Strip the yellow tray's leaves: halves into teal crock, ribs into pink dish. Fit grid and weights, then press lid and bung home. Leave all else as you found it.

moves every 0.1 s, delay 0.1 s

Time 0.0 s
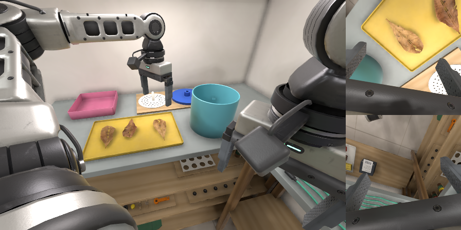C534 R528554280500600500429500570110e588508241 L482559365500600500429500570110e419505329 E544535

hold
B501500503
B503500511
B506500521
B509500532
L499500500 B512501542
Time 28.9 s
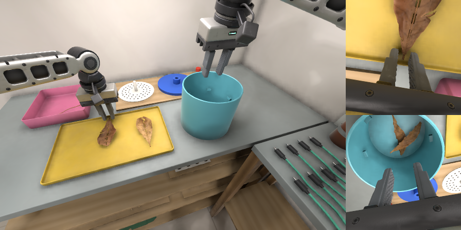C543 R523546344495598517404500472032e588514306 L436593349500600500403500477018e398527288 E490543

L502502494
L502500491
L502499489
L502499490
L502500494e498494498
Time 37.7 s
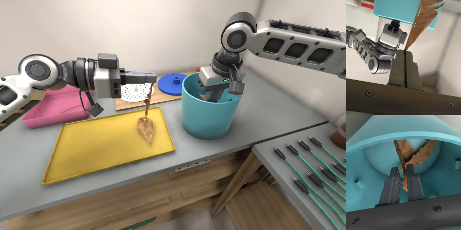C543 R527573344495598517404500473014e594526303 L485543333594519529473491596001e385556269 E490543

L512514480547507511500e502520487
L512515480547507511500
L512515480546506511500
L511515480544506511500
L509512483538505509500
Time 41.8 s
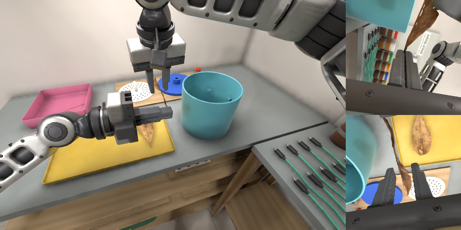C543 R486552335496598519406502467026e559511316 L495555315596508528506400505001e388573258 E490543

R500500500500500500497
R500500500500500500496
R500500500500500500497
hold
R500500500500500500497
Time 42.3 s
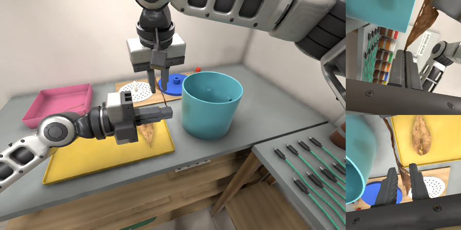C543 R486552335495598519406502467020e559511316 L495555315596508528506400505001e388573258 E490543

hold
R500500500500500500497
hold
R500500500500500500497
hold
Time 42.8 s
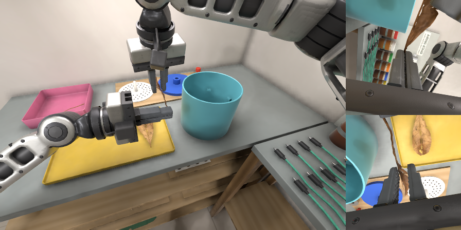C543 R486552335496598519406502467014e559511316 L495555315596508528506400505001e388573258 E490543

R499500500
R497499499
R495498498
R493498497
R493498497
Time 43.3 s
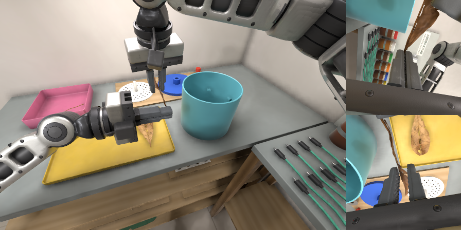C543 R485552335496598519406502467014e558511316 L495555315596508529506400505001e388573258 E490543

R494498498
R497499499
hold
hold
R500491500
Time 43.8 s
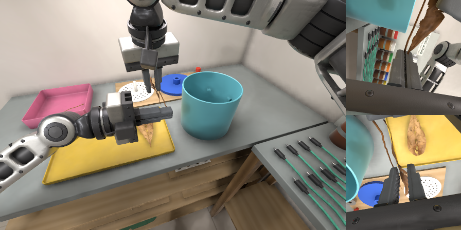C543 R483552334496598519406502467014e556510316 L495555315596508528506400505001e388573258 E490543

R502483501 L499500500500500501500
R514480505500501500500 L493502503498499503500
R529483511 L485504507496498506500
R545491518499501500500 L471506515493496511500
R554500521499502500500e546507491 L458509521489494516500
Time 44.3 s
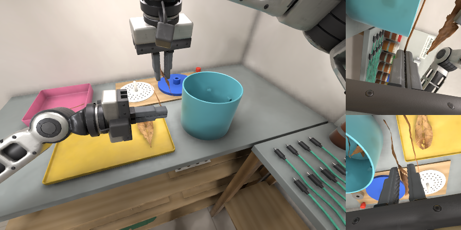C543 R491543337495598519405502468014e561508314 L490556317594515530513401509001e386571257 E490543

R558505522499502500500e547509488 L449511525487493519500
R558506522499502500500e544511486 L446511525486492521500
R555510521499502500500e539512485 L444511525486492521500
R549516518499502500500 L443511525486492521500
R531529512499501500500 L442512525486493522500
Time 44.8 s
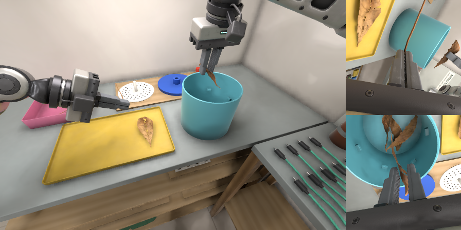C543 R522547348495598517404500471014e584513308 L462562331576555533544418536001e377555258 E490543

R513542505 L442511525486493522500
R504548502 L442511524486492521500
R501546501 L443510523486492521500
R500535500 L442510523486492522500
R499524499500500500518 L442509523486492522500e516477527
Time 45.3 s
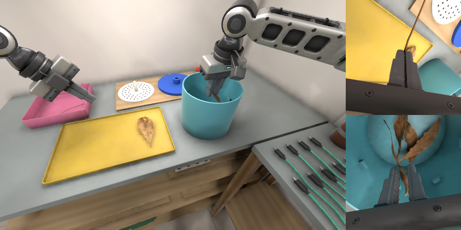C543 R528569351495599516404500472014e592524305 L430567344543587523563453562001e379543267 E490543

R499511500 L442509523486493522500e520476527
R500503500 L444509523487493521500
R500500500 L453514519489494518500
L463521515491495515500
L476531509495497510500
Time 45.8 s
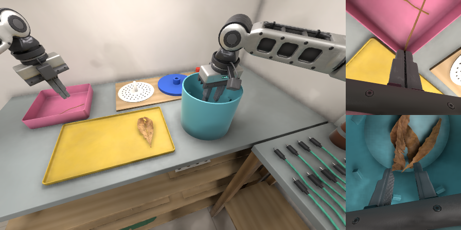C543 R528574350495599516404500472032e592527305 L401573356507600503564493577001e391533282 E490543

L489538505498499505500
L497537502
L500530501500501501500
L500522501
L500515501500500501521
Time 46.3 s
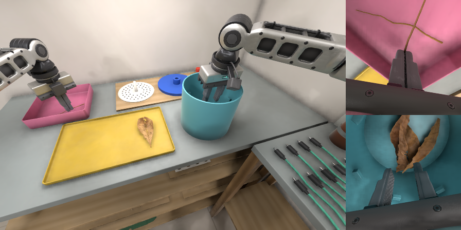C543 R528574350495599516404500472032e592527305 L396590357500600499563500578001e396538286 E490543

L501508500
L501502500
hold
hold
hold
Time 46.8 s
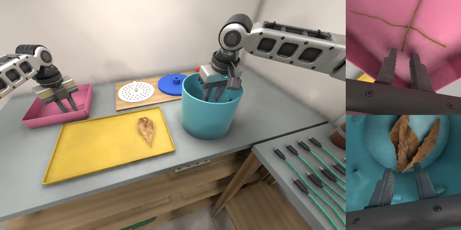C543 R528574350495599516404500472032e592527305 L396593358500600500562501578022e397540286 E490543

hold
R500493500 L500492500
R500484500 L500482500
R500470500 L500469500
R500459500e497481500 L503460499500501500503
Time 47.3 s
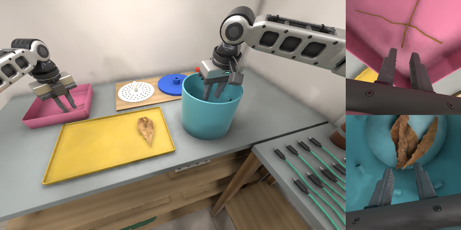C543 R528569350495599516404500472032e592525305 L396588358500600500563501578022e396538286 E490543

R500454500e495478500 L517461492501504500500e491483495
R500455500e494479500 L533469484500507500500
R500466500e495485500 L545485478499509500500
R500479500e497492500 L552498475500510499500
R500491500 L555504473500511499500
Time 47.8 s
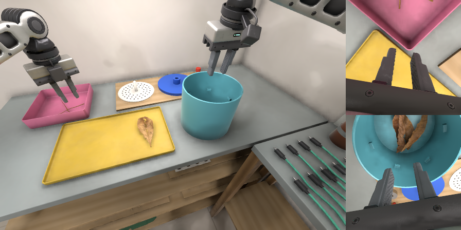C543 R528547350495599516404500472032e590515305 L412572350499600500571500570025e392532283 E490543

L555504473499512500500
L556505473499512500500
L557506474500511499500e508500507
L556507474500511499500e511496509
L555508473499511499500e516500512
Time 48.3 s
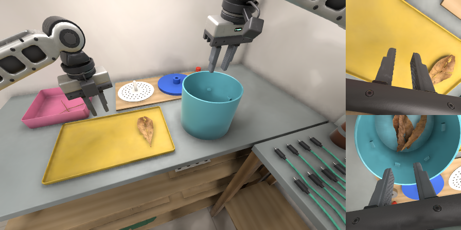C543 R528546350495599516404500472032e589514305 L442575335499600501584500554025e393535283 E490543

L555510473499511499500e520504514
L553512474499511500500
L551511476500511500500
L546510478500510499500
L534508484500507499500
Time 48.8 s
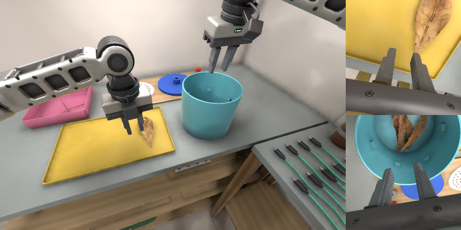C543 R528546350495599516404500472032e589514305 L470581321499600500594500535025e404537291 E490543

L521505490500504500500
L510502495500502500500
hold
hold
hold
L500507501500500500486
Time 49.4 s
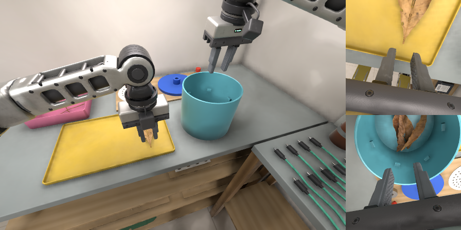C543 R528546350495599516404500472032e589514305 L478582317500600500595500530025e411539294 E490543

L499515500
L499522500
L500524500
L500521500
L500514500
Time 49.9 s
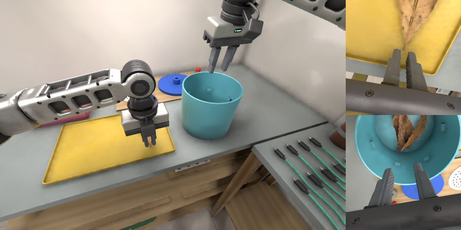C543 R528546350495599516404500472032e589514305 L478591317500600500596500530011e411544293 E490543

L500508500
L500505500
hold
L500501500
L500501500499500500489
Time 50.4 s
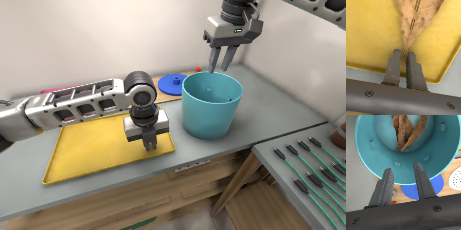C543 R528546350495599516404500472032e589514305 L478595317500600501595500530011e411546292 E490543

hold
hold
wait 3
L500494500
L500484500500500499500
L501471500501500497500
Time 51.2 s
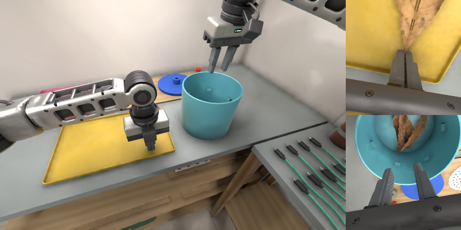C543 R528546350495599516404500472032e589514305 L478594317500600500595500530001e411545293 E490543

R499500500500500500503 L503464499502500493500
R493499497 L509467499505500484500
R485499493 L514472499508500474500e470506483
R470497487 L517472499511501465500e464517474
R457496482 L520468498513501460500e463526467
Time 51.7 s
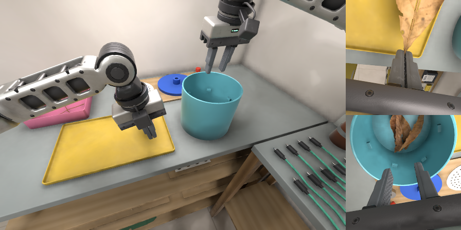C543 R525546349495599516404500472035e587514306 L482578317524597507592475529001e403543289 E490543

R449495478 L520466498513501459500
R447495477 L518466498512501460500
R448495478500500501500 L515470498510501465500
R453496480 L511476498509500472500
R466497485e473490503 L508484499506500481500
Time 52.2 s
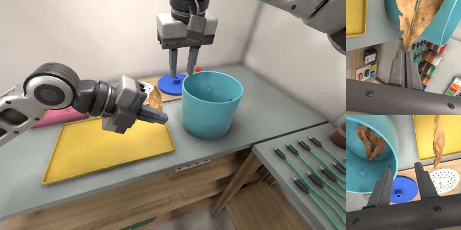C543 R499543338495599516404500472035e569509313 L492560316581554523551416515001e388558272 E490543

R479498491 L505490499503500488500
R491499496 L503495500502500494500
R497500499
R500500500
hold
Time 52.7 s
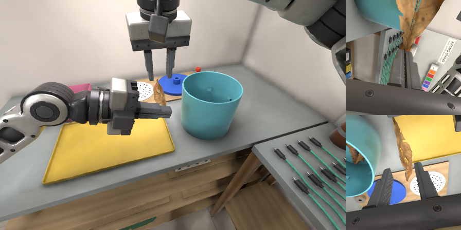C543 R488542334495598516404500472035e560506314 L494555315590534526533406509001e387564266 E490543

R500501500
R500506502499500502500
R500513503498500503497
R500518504499500503500 L500500500
R499519503499500502500
R499517503499500501497
